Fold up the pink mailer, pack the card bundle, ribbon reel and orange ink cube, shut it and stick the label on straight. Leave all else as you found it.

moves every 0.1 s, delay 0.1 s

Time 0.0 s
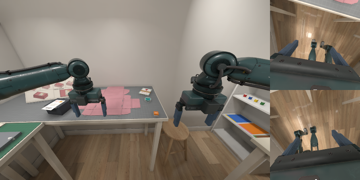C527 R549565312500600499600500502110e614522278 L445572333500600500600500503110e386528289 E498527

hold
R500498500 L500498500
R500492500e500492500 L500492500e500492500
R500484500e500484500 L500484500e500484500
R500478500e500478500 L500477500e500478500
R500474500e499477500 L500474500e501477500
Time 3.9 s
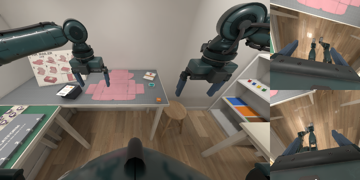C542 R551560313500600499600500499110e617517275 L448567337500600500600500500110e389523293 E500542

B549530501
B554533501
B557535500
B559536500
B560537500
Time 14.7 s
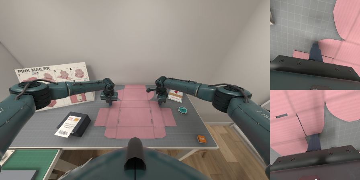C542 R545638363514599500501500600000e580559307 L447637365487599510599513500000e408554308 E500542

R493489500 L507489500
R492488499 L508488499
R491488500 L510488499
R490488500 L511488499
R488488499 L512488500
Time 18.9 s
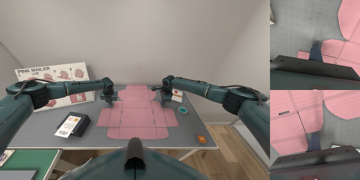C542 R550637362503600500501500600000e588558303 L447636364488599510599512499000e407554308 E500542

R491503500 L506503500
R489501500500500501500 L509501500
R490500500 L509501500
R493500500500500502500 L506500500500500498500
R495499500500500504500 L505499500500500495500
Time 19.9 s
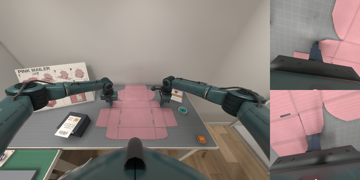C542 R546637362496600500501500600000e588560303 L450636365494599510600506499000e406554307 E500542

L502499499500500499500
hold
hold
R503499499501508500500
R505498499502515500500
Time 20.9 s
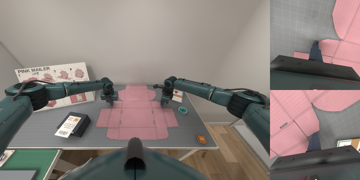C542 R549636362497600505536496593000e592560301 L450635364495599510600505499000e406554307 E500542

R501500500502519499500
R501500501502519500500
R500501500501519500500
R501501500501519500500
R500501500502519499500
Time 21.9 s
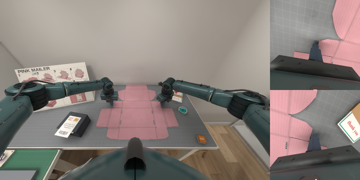C542 R550637362506599511589490544000e592561300 L450635364495599510600505499000e406554307 E500542

R501501500501519499500
R501501500502519499500e497499502 L495501499500500503500
R501501500502519500500 L491501498500500506500
R501503500502519500500 L491503498500500506500
R501506500502518499500 L495506499
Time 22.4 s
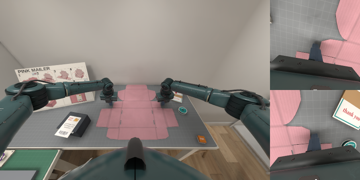C542 R550637362510599511598488514000e591561301 L448636364490599510599510499000e406554307 E500542

R500505500501512499500 L497505500
hold
L499502500
hold
L500502500
R497502500 L503502500
R494502500 L508502499
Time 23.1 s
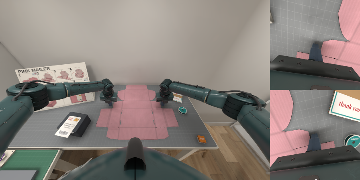C542 R550638362513599510599487499000e589563301 L447637364488599511599512499000e407555307 E500542

R491502500 L512502499
R491502500 L513502499
R493501500500499503500 L510501500500500498500
R496499500500499505500 L506499500500500496500
R497496500500499506500 L504496500500500494500
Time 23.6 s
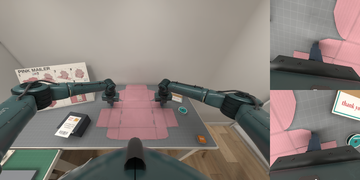C542 R548638362513599511599487499000e588563302 L450637364488599510599512500000e409555308 E500542

R497492500500499506500 L504492500500500494500
R496490499 L505490500
R495490499 L505489500
R494489500 L506489500
R492488500 L507488500
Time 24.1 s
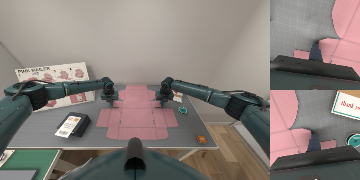C542 R548635361507599510600493499000e591562300 L451633363494599510600506500000e406553307 E500542

R491487500 L509487500e502491503
R490489500 L511488500
R492494500 L509493500
hold
R496500500
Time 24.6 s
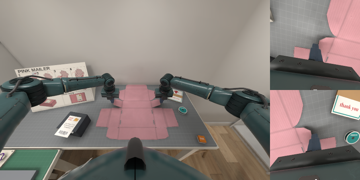C542 R546629362507599511600493499000e591560302 L453628364494599510600507500000e406550308 E500542

hold
R497502500 L503502500
R503507500 L497507500500501498500
R510512500500500502500e506501496 L490512500
R512515500500500503500 L488515501500501497500
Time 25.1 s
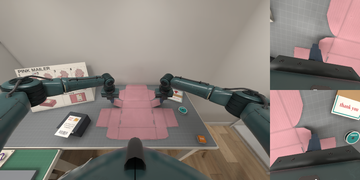C542 R547631362506599511600494499000e592560301 L452629363495599510600505500000e405551307 E500542

R512514500500500503500 L489514501500500497500
R507514500500499503500 L493514500500500497500
R503513500500500503500 L497512500500500497500
R499508500500500502500 L501508500
R496503500 L505503500
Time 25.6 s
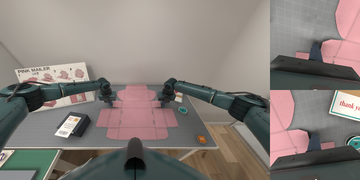C542 R551638361501599510600499499000e593563298 L448637364500599510600501499000e403555305 E500542

R493500500 L507500500
R493499500 L507499500
R494492500 L506492500
R494485500 L506485500
R492481500 L508481500
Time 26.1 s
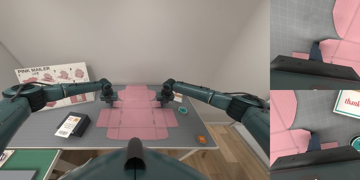C542 R548636362501599511600499499000e592562299 L451635364500599510600500499000e404554306 E500542

R489481499 L510482500
R485481500 L514481500
R482482500 L518481500500500499500
R478484500500500502500 L522484499500500498500e508491505
R476487500500500503500 L524487500500500497500
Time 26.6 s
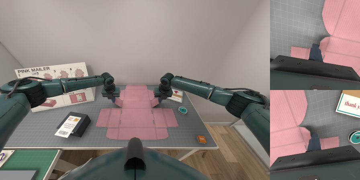C542 R542628362501599511600499499000e591560301 L457626364500599510600500499000e406551307 E500542

R473492500500500506500e491499505 L527492500500500494500
R472497500500500509500e493501503 L529497500500500491500
R471503500500500511500 L528504500500500489500
R472509500500500511500 L528508499500500489500
R474514499500499510500 L525513499500500490500
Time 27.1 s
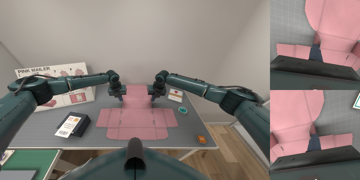C542 R526625362487599511599514499000e585562304 L472624364514598510599486499000e411553309 E500542

R479516500500499508500 L521515500500500492500
R488511500500500505500 L513512500500500495500
R495505500 L505505500
hold
hold
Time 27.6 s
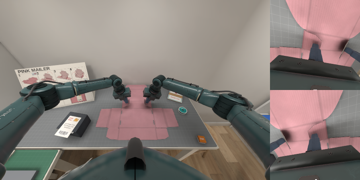C542 R519630362477597511597523499000e583565303 L480629363523597510597477499000e413557309 E500542

R497508500 L504508500
R493516500500500501500 L508516500500500499500
R493520500 L507520500
R496516500 L504516500
R498509500 L502509500
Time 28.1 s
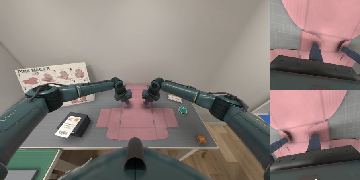C542 R517635362476597511597524499000e581568303 L482634363524596510597476499000e416560309 E500542

R500503500 L500502500
R503493500 L497492500
R507481500499500499500 L492480500499500501500e490486501
R514474500500500498500e513484501 L486473500500500502500e487481501
R519475500500500497500 L481476500500500503500
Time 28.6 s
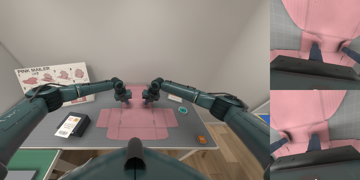C542 R518631362477597510597523499000e583565303 L480629363523597510597477499000e413556309 E500542

R524481500500500496500 L476482500500500504500
R526486500500500496500 L473486501500500505500
R530492500500500497500 L471492500
R532497498500500498500 L469497498500500502500
R535501485500500496500 L465500485500500504500
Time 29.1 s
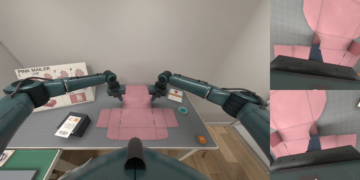C542 R530624362483598511598518499000e590561301 L468622364518598510598482499000e406552307 E500542

R536502470500500493500 L463502470500500507500e467491482
R529505456500500492500 L471504456500500508500e468489481
R519508449500500492500 L482507449500500508500
R513510446499500491500e521497481 L488509447500500508500
R511511446499500491500e517497483 L488510446499500509500
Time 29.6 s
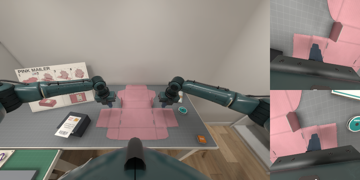C542 R546625345494599511600507499000e605560291 L453623347507599511600493499000e391549299 E500542

R511510447500500491500 L488510446499500509500
R511511447500500492500 L489511447499500508500
R510517450499500492500 L490516449500500508500
R509522456499500493500 L491521456500500507500
R506523473 L494522472
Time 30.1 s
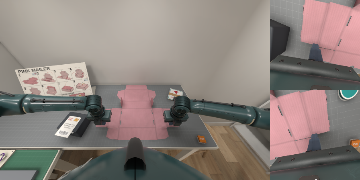C542 R551632315510599511599490500000e613562280 L446631317490599511600510499000e384552292 E500542

R502519489 L497519489
R500511498 L500512499
R500505500 Le503500503
R500505500
hold
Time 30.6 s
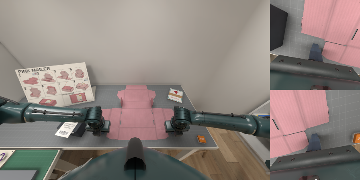C542 R553638310512599511599488499000e613564279 L445637312488599511599512499000e384555292 E500542

R499505500
R495504500 L506501500
R489503500e492502510 L512502500
R484503500 L515502500
R483502500 L516503500
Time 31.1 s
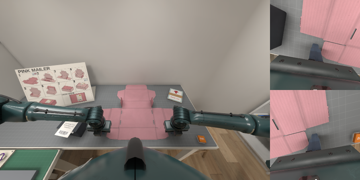C542 R551637310513599511599487499000e612564281 L447637312487599511599513499000e386555293 E500542

R487501500500499503500 L511502500500500497500
R494499501500500505500 L508500500500500495500
R497496501500500506500 L504497500500500494500
R497492501500500506500 L504493500500500494500
R495490500 L504490500
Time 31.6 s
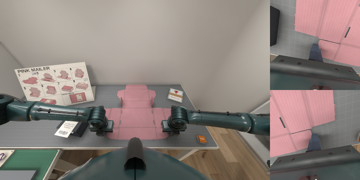C542 R548637309509599510600491499000e611564281 L450637311491599511600509500000e386555293 E500542

R495489500 L505489500
R494489500 L506489501
R493489501 L507488501
R490488501 L509488500
R489488501 L510489500
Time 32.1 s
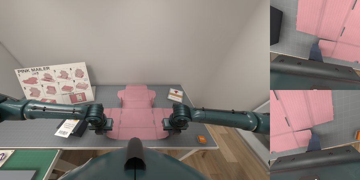C542 R547632309507599510600493499000e612562281 L451631311493599511600507500000e385553293 E500542

R491493500 L508493500
R494498500
hold
hold
hold
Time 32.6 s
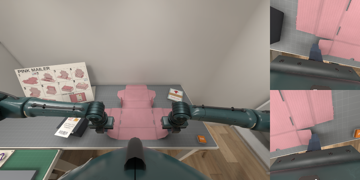C542 R545628310507599511600493499000e611561282 L453628311493599511600507500000e386552294 E500542

R502507500 L496506501e496499496
R509512500500499503500 L489512501e490499491
R512515500500500503500 L487515501500500497500
R511514500500500503500 L489514500500500496500
R507514500500500504500 L493514501500500496500
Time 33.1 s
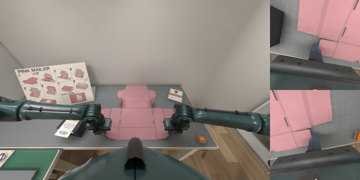C542 R549634309504599511600496499000e615562278 L448634312497599511600503500000e382553290 E500542

R503513500 L497513500500500497500
R499509501500500502500 L501508500500500498500
R495503501 L504503500
R493500501 L507500500
R493499500 L508499500
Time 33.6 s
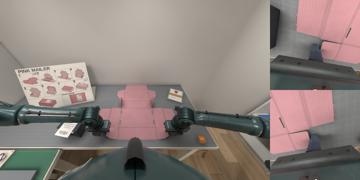C542 R549638309500599511600500499000e615563276 L449637312500599511600500500000e381555289 E500542

R494493500 L507493500
R494485500 L506486500
R491481500 L508481500
R489481499 L511481500
R485481500 L515481500
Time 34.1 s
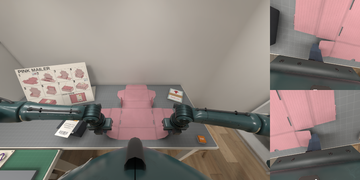C542 R545632310501599511600499499000e614562279 L452632312500599511600500500000e383554291 E500542

R481482500 L518481500e511492513
R477484500500500502500 L522484500500501498500e513493514
R475487500500500503500 L525487500500501497500
R473492499500500506500e489502512 L528492500500500494500
R471497500500500509500e490503509 L529497500500500491500
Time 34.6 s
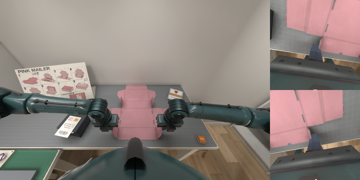C542 R533623310496599511600504499000e607563286 L465623312504599511600496499000e390551298 E500542

R470503500500499511500 L529503500499500489500
R472508500500499511500 L528508500499500488500
R475514500500500510500 L525514500500500490500
R478518500499500508500 L522517499500500492500
R483520500500500506500 L517519499500500495500
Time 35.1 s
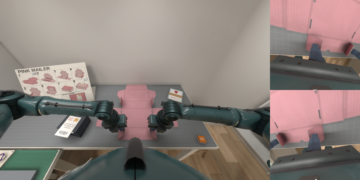C542 R520627310480597511598520499000e604567288 L477627312520597510598480499000e393556299 E500542

R488520500500500503500 L512520500500500497500
R493518500 L508518500
R496515500 L504515500
R499509500 L502509500
R500503500 L500503500
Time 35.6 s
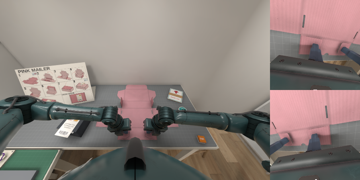C542 R516636310477597511597524499000e601573288 L482635312524597510597476499000e397563299 E500542

R503493500 L497493500e497492501
R506483500 L494483500
R505483499 L495483500
hold
R500499500
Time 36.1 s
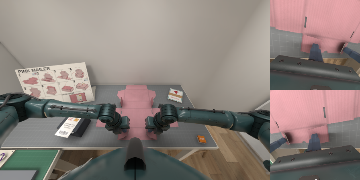C542 R517631310477597510597524499000e602570288 L480630312524597510597476499000e395560299 E500542

hold
hold
R509491500500500498500 L491491500500500502500
R518482500500500496500 L482482500500500504500
R525481500500500496500e515481495 L475481500500500505500
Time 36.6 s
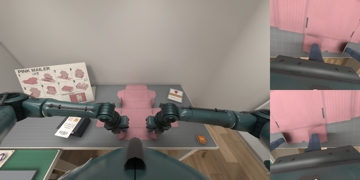C542 R521627310479597510598521499000e605568287 L477627311521597510598478499000e392557298 E500542

R527486500500500496500 L473486500500500504500
R529492501 L470492501500500503500
R528497500500499498500 L472496502500500502515
R520501499502493497500 L484491511499500502500
R509502499504486496500 L499484520498500503529e507485510
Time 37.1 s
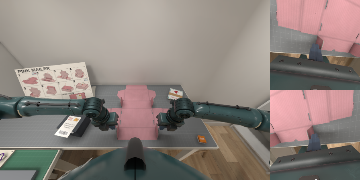C542 R534623310483598510599517501000e613561281 L464622312517598510599483499004e384552292 E500542

R503502500504482495500 L511483526498500504500e520486521
R502503499504481495500 L519487525498500505526
R502503499504482495500 L525493521498500504500
R503502499504482495500 L528497519498500504523
R502502499504482495500 L529500517498500504500
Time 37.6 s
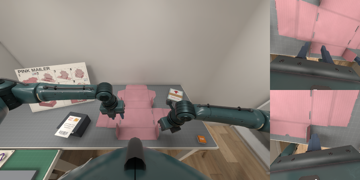C542 R536624309488598513593506537000e613560281 L474615325509599505600491500052e398548304 E500542

R502502499505482495500 L530501517498501504521
R502502499505482495500 L530502517498501504500
R502502499504482495510 L529506516498500504520
R501502499504482495509 L525515514498500504500
R500502499504482495521 L519524511498500503520
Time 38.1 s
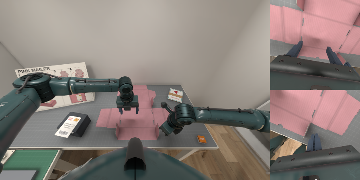C542 R537625308492598518576494565008e613559281 L489618334502600501600498499087e418550312 E500542

R499502499504482495500e497496505 L510530506e519513503
R498502499504482494526 L504534502500500500514
R497502499505482495500 L501534501
R497502499504482495523 L500532500
R498502499504482495500 L500526500
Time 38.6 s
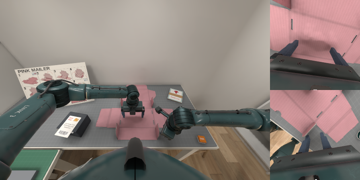C542 R536626308494597523549482585044e611558284 L491635335500600500600500499110e424558312 E500542

R498501500504482495520 L500519500
R497502500504482495500 L500514500
R497503501504482495519
R497503501504482495500
R497502501504482495517
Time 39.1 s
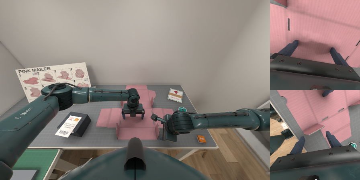C542 R534627308494596528520473594077e610558286 L492637336499600500600501500110e425560312 E500542

R494501503503486496500
R491500505502491498513
R487500507501495499500
R486499507e486499514
R490499506 L500514500
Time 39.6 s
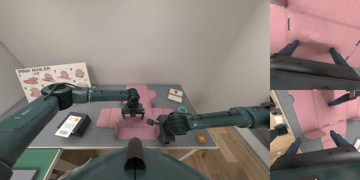C542 R530627309493595532500468595100e607558290 L492637336499600500600501500110e425560312 E500542

hold
hold
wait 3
R501501503
hold
hold
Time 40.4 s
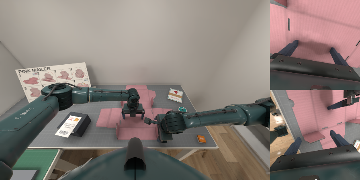C542 R528627310493595532500468595100e605558292 L492637336499600500600501500110e425560312 E500542

hold
R500502510499500500510
R500501517
R500496517500501500500
R500491512
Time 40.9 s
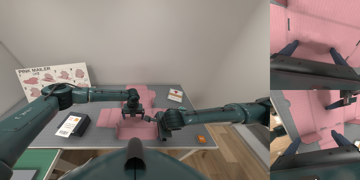C542 R528627314493595531500469595110e604557293 L492637336499600500600501500110e425560312 E500542

R500487514
R500485516
R501484519
R500484522
R500486526
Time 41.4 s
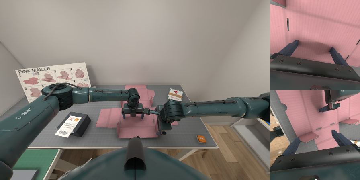C542 R528620320494595530501470595110e604552294 L492637336499600501600501500109e426560312 E500542

R500488529
R501492532
R501496533
R501501532
R501505531e493498506
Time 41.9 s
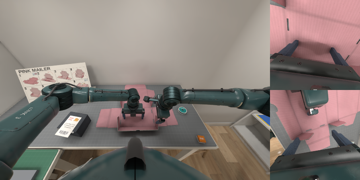C542 R528615333494595530501470595110e602550297 L492637336499600501600501500109e426560312 E500542

R500509528
R501511523
R501510513
R501506504
R501498488
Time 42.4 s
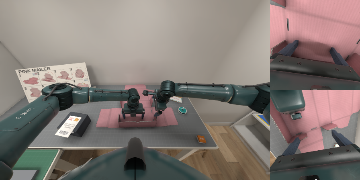C542 R528617343493595530501470595110e599550299 L492637336499600501600501500110e426560312 E500542

R501492474
R501491466
R501492470500500500500
R500495496495500500500
R500498527489500500500
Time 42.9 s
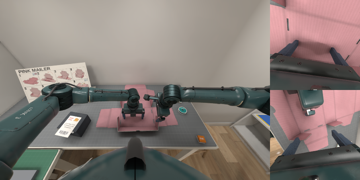C542 R528612330494595530501470595110e603548296 L492637336499600501600501500110e425560312 E500542

R499501544485500500500
R500503545483500500500
R500503546482500500500e468498521
R500505545483500500500e460500523
R500511540484500501500
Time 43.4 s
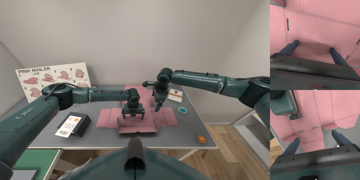C542 R528613349494600505501495600110e592547304 L492637336499600501600501500110e426560312 E500542

R500518532485500501500
R501530520490500500500
R501542508495500499500
R502536501
R502518500
